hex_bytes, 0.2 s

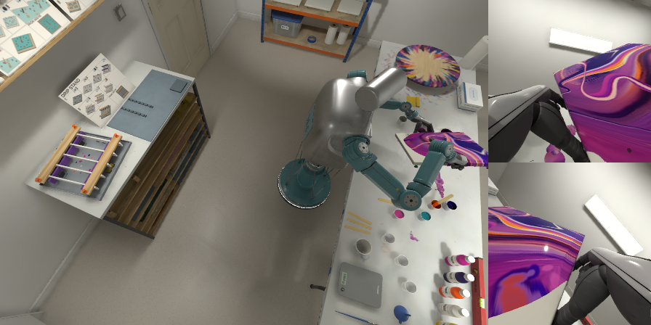R 1008 1089 500, 23 96 -13, 95 -25 -16, 62, tips 15 -8 123, 16 95 126, 6 43 74. L 1095 1266 801, 1 56 -83, -96 23 14, 72, tips 15 18 119, 16 -94 126, 6 -43 74. Base. Camera 1430, -2 89 45, 100 3 0

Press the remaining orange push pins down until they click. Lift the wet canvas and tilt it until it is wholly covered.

8067D48036747B77A65AE8008008008008008008008008007E07AE83194083A8FE471800800800800800800800800800800800800
